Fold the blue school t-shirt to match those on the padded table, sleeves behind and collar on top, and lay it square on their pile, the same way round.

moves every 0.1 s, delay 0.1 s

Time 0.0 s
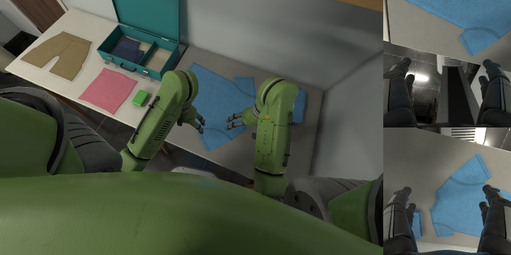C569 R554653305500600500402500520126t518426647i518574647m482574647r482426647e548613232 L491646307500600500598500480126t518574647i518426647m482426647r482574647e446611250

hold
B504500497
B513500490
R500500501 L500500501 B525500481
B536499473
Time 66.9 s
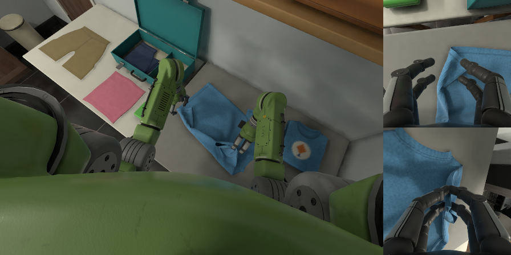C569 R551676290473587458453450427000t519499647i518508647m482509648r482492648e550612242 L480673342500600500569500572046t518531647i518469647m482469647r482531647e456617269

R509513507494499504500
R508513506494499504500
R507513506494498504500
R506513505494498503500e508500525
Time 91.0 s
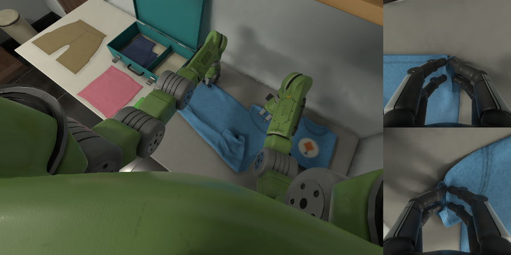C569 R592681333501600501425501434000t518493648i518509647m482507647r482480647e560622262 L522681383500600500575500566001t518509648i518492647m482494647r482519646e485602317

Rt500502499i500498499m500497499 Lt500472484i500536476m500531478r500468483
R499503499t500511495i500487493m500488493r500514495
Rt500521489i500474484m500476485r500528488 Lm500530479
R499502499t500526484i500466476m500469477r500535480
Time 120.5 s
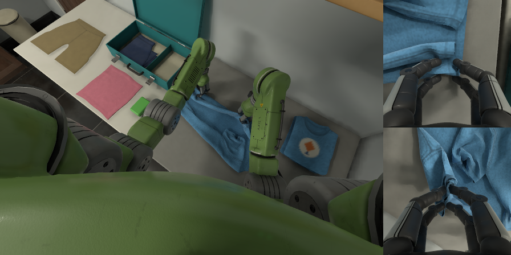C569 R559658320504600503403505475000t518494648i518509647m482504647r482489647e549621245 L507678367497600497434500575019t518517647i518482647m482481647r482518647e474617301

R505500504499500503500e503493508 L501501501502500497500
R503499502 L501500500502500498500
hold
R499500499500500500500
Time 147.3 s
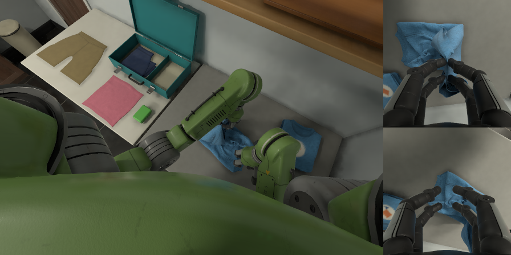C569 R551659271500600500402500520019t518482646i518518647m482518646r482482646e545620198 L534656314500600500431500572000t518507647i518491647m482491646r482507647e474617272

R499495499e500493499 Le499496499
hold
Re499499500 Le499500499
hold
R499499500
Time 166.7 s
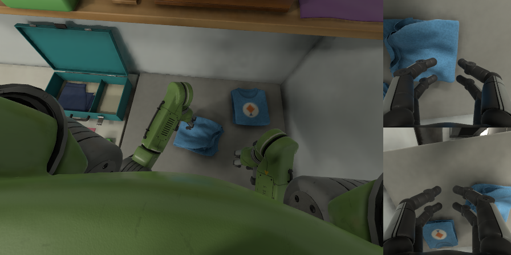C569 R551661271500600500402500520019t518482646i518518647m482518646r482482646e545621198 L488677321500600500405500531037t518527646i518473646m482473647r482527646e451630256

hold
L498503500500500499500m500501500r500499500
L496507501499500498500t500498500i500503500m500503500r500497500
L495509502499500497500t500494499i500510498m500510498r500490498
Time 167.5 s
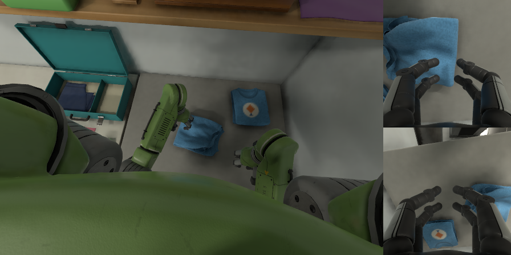C569 R551661271500600500402500520019t518482646i518518647m482518646r482482646e545621198 L486683322505600498405506531032t518525646i518477646m482477646r482523646e451632255

L495516502499500496500
L495516501499500496500
L496516501499500496500
L497516501500500496500
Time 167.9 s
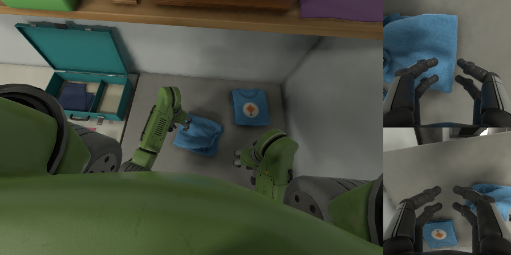C569 R551661271500600500402500520019t518482646i518518647m482518646r482482646e545621198 L484690323511599495406512531033t518525647i518476646m482476647r482524646e451634254

L498516501500500496500
L498516500499500496500
L498514500499500496500
L499512500500500497500
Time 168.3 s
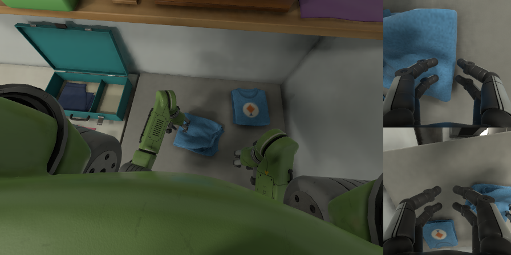C569 R551661271500600500402500520019t518482646i518518647m482518646r482482646e545621198 L483697323517598494407518531033t518525647i518475646m482475647r482524646e451636253

L500510500500499498500
L500506499
hold
hold
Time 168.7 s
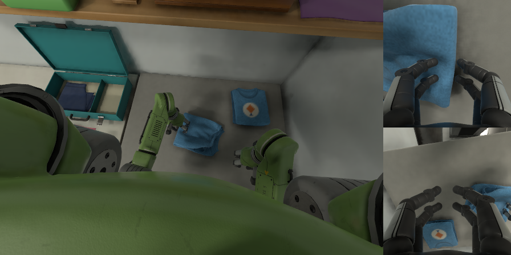C569 R551661271500600500402500520019t518482646i518518647m482518646r482482646e545621198 L483701323520598494407521530033t518525647i518475646m482475647r482524646e451636253

hold
L500500500
L500501500
L500502500
L500503500
hold
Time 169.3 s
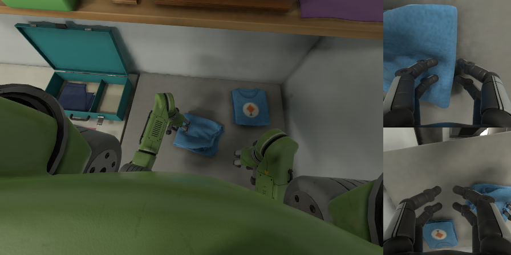C569 R551661271500600500402500520019t518482646i518518647m482518646r482482646e545621198 L483701323520598494407520530033t518525647i518475646m482475647r482524646e451637253

L500502499
L501502499
L501503499
hold
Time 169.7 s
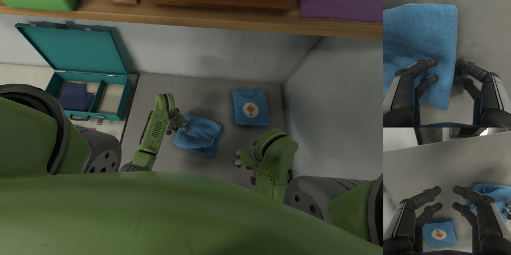C569 R551661271500600500402500520019t518482646i518518647m482518646r482482646e545621198 L483702323520598494407520530033t518525647i518475646m482475647r482524646e451637253

L500502500
L500503500
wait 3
L501502499499501499500t500497500i500503500m500503500r500497500
L502502499499501498500t500496500i500505500m500505500r500495500
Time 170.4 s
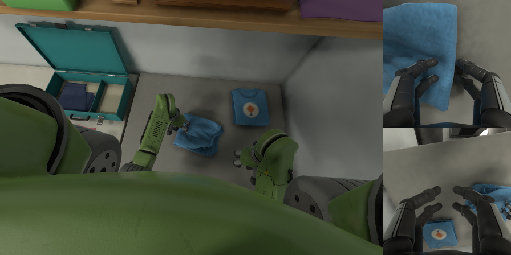C569 R551661271500600500402500520019t518482646i518518647m482518646r482482646e545621198 L483702324519598494407520530033t519524646i518475646m482475647r482524646e451637254

L502502499499500497500t500495500m500505500
L502502498499500497500t500496500i500505500m500505500r500495500
L503502498t500496500i500505500m500505500r500495500
L503501498499500498500t500496500m500505500
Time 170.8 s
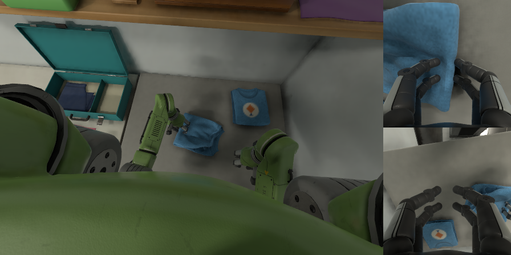C569 R551661271500600500402500520019t518482646i518518647m482518646r482482646e545621198 L484703323522597493408523530023t519519646i518480646m482480647r482520646e451637254

L503501498499500497500t500496500i500505500m500505500r500495500
L503502499t500496500i500505500m500505500r500495500
L503502499500500498500t500496500i500505500m500505500r500495500
L503502498499500498500t500496501i500505500m500505500r500495500
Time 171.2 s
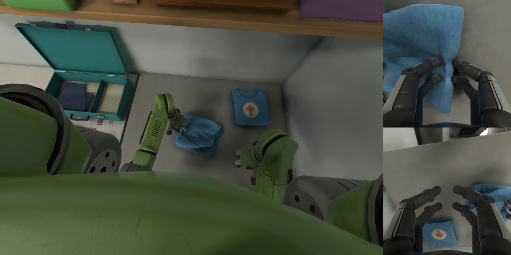C569 R551661271500600500402500520019t518482646i518518647m482518646r482482646e546621198 L485703323525597492408526530014t519515646i518485647m482485647r482515647e451637254

L503502498499500498500t500496501i500505500m500506500r500495500
L503502498499500498500t500495500i500506500m500506500r500494500
L502502498499500498500t500494499i500506499m500506499r500494499
Lt500493499i500507499m500507499r500497499
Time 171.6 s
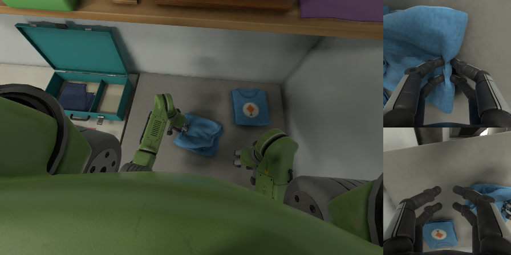C569 R551661271500600500402500520019t518482646i518518647m482518646r482482646e546621198 L486703323527596491409529530007t519511647i518488648m482489647r482513648e451637254

Lt500498499i500508499m500507499
Lt500492496i500512495m500511495r500488495
L501503499t500482491i500526486m500524487r500473487
L501503499t500473485i500536476m500535477r500462477
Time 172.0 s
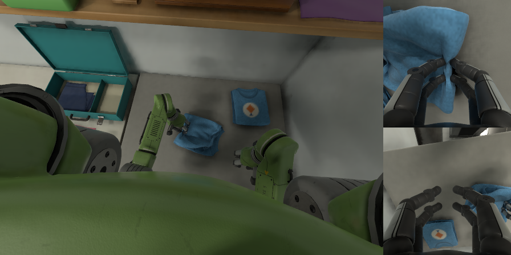C569 R551661271500600500402500520019t518482646i518518647m482518646r482482646e545621198 L487703322528595491409530530003t519511647i518491648m482492647r482512647e451637254

Lt500472484i500536475m500536476r500462476
hold
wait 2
L501498498500500502500
L502493498501500503500
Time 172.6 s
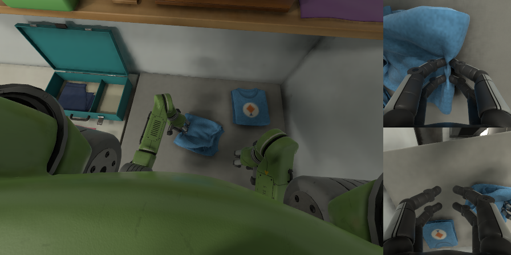C569 R551661271500600500402500520019t518482646i518518647m482518646r482482646e546621198 L487703322528596491409530530001t519509647i518492647m482492647r482510646e451637254

L502489498501500503500
L502487499501500503500
L502485499500500503500
L503484499500500503500
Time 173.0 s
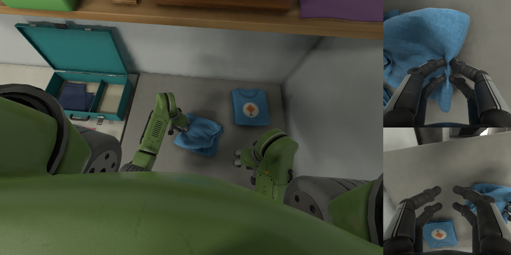C569 R551661271500600500402500520019t518482646i518518647m482518646r482482646e545621198 L487698322524597492408525530001t519509647i518492647m482493647r482509646e450636253

L503483499501500503500
L504482498501500503500
L505480498501500503500
L506480498501500503500
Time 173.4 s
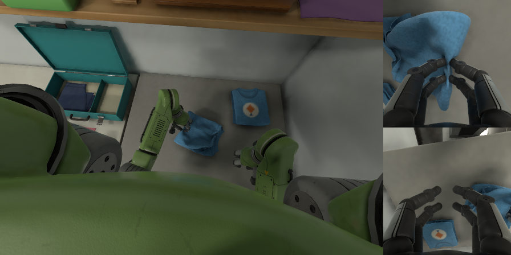C569 R551661271500600500402500520019t518482646i518518647m482518646r482482646e545621198 L489690321519598494407520530001t519509647i518492647m482493647r482509646e450635253

L507480498500500503500
L507480498500500503500
L508480498501500503500
L509480497501500503500
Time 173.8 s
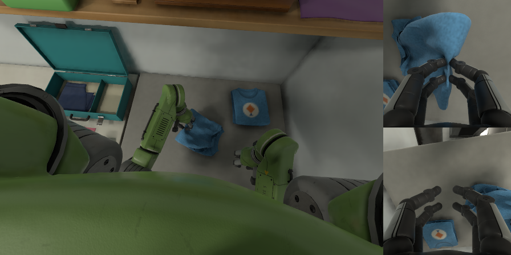C569 R551661271500600500402500520019t518482646i518518647m482518646r482482646e545621198 L492682320515599495406516531001t519509647i518493647m482493647r482509646e451633255

L509481497500500503500
L509482497500500503500
L509482496501500502500
L510483496501500502500
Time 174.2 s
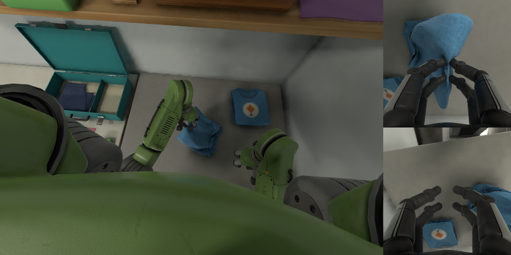C569 R551661271500600500402500520019t518482646i518518647m482518646r482482646e545621198 L496674319510599496405511531001t519509647i518493647m482493646r482509646e452631257

L511484496500500503500
L511485496500500503500
L511485497501500503500
L511486497501500503500
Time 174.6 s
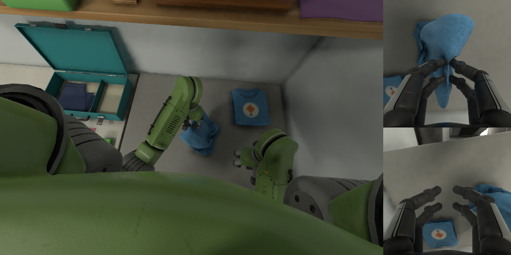C569 R551661271500600500402500520019t518482646i518518647m482518646r482482646e545621198 L500667317506600498405507531001t519509647i518493647m482493646r482509646e453628259

L510488496500500503500
L509489496501500502500
Re500501500 L509490497501500502500e503489503
L508492497501500503500
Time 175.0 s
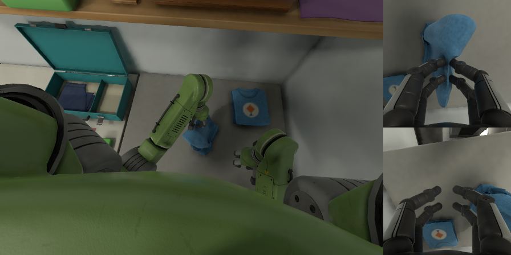C569 R551661271500600500402500520019t518482646i518518647m482518646r482482646e545621198 L504662316502600499405503531001t519509647i518493646m482493646r482509646e455624261

hold
L501498499
hold
hold
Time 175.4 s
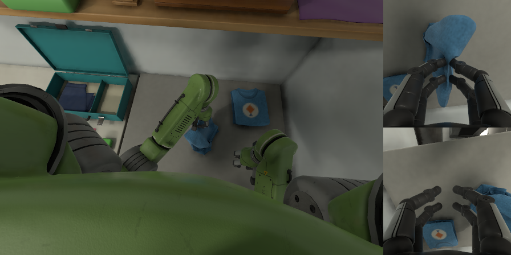C569 R551662271500600500402500520019t518482646i518518647m482518646r482482646e545622198 L506661316500600500405500531001t519509647i518493646m482493646r482509646e456622262

hold
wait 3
L500498501501501501500
L500495501501501502500
L500493501501501503500
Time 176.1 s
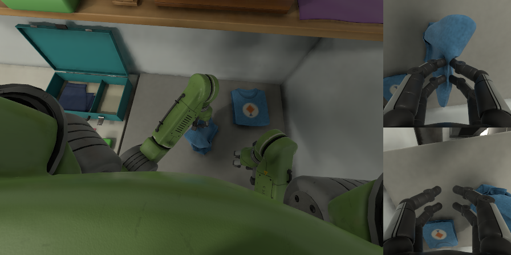C569 R551662271500600500402500520019t518482646i518518647m482518646r482482646e545622198 L506661316499600500405499531001t519509647i518493646m482493646r482509646e456622262

L500493501502501503500
L500493501502501503500
L500492501502502503500
L500491502502502503500
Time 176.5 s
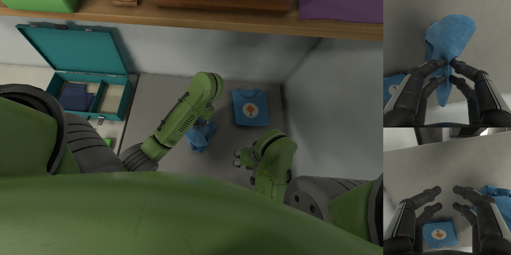C569 R551662271500600500402500520019t518482646i518518647m482518646r482482646e545622198 L506658317495600503406494533001t519509647i518493646m482493646r482509646e457619263

L500491503503501504500
L500491503503501504500
L500491503503502504500
L500492504503502505500
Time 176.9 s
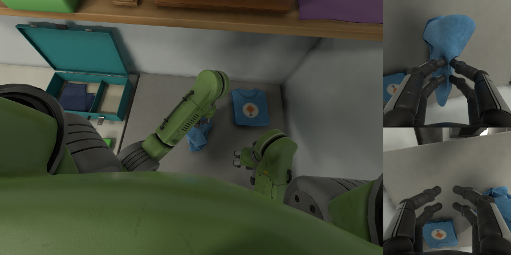C569 R551662271500600500402500520019t518482646i518518647m482518646r482482646e545622198 L506654318489599507407488535001t519509647i518493646m482493646r482509646e459616264

L499493505503502505500
L499493505503502504500
L499494506503502504500
L499495508503503505500
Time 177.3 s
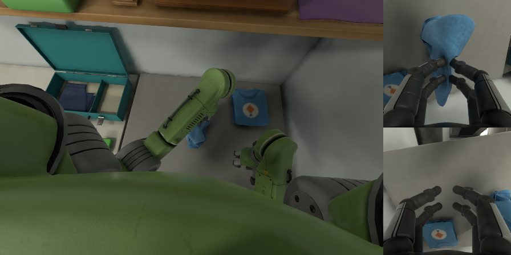C569 R551662271500600500402500520019t518482646i518518647m482518646r482482646e545622198 L505651320483598512409480537000t519509647i518493646m482493646r482509646e460613265

L499495510504505506500
L499495512504506506500
L499496513504507506500e507504505
L499495514505507506500e507506505
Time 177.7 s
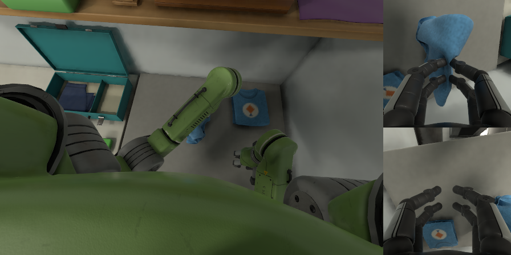C569 R551662271500600500402500520019t518482646i518518647m482518646r482482646e545622198 L505649325476595518414470542000t519509647i518493646m482493646r482509646e463610266

L499495514505507506500e506503504
L499494515505507506500e506500504
L499495516505507506500e506501504
L500495516505508506500e506501504
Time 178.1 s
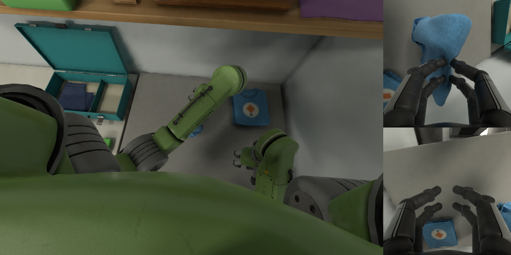C569 R551660271500600500402500520019t518482646i518518647m482518646r482482646e545621198 L505646332470591527422460548000t519509647i518493646m482493646r482509646e466611268

L501494516505508506500e506501504
L501494516505508507500e506502504
L501494517505507507500
L501494517505507506500
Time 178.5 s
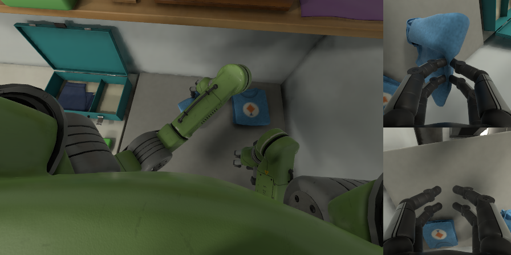C569 R551660271500600500402500520019t518482646i518518647m482518646r482482646e545621198 L505643340465586537433449554000t519509647i518493646m482493646r482510646e469611270

L502493517505508506500
L502493516505508506500
L503493516506507506500i500535477
L504494516505506506500
